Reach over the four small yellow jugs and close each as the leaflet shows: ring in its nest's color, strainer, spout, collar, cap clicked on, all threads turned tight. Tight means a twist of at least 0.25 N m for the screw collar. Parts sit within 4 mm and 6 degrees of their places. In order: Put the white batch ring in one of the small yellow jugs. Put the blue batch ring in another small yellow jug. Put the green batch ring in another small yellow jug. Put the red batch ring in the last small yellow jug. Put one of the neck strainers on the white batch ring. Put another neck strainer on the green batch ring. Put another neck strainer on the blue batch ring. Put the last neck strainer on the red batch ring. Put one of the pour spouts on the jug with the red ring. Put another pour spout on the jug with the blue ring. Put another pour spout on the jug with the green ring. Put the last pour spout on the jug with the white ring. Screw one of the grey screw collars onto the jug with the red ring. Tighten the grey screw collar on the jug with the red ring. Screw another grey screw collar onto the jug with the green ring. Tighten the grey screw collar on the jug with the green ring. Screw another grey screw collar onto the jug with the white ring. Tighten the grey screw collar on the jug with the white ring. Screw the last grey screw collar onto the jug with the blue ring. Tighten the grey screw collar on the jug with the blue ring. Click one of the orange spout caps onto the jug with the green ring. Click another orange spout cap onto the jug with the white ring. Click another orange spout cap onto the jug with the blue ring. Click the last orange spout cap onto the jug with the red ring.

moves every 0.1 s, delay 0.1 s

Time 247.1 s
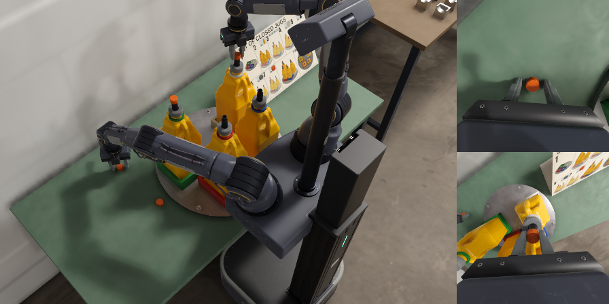C555 R512804571500600500592500538026e585727546 L394909519500600500599500513046e443806476

R502495499
hold
L501499499
R501499499
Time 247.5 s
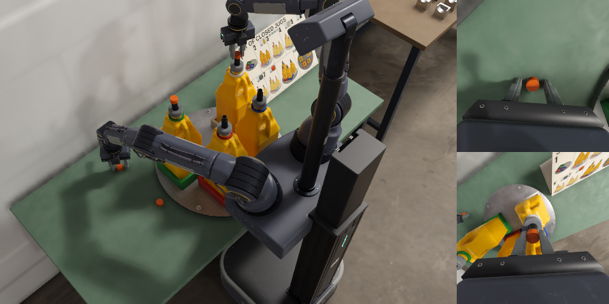C555 R512803570500600500592500538026e585727546 L394909519500600500599500513046e443806476

L501499499500500500460
R501501499 L501499499500500500460
R501502499500500500517e499502505 L501499499500500500460
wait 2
L501499500501500500465
